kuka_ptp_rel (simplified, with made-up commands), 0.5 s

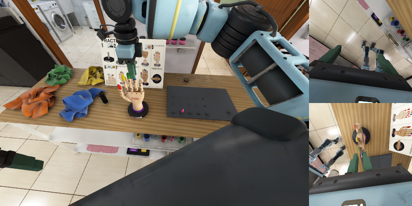R joints 130 23 -88 84 102 -98 -1, 538 -96 1059, 0 1 -100, 89 -45 -1, 15. L joints 125 66 -77 139 -72 101 -105, 327 263 1032, 0 0 -100, 0 -100 0, 110. Torso joints 409. Base. Head -24 51. Camera 182 -31 1309, 57 -26 -78, -41 -91 0

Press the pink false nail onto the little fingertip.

R: PTP_REL {A1 0.33, A2 7.16, A3 1.96, A4 7.66, A5 0.74, A6 -1.96, A7 1.21}
L: PTP_REL {A1 0.02, A2 -0.08, A3 0.00, A4 -0.02, A5 0.01, A6 0.01, A7 0.06}
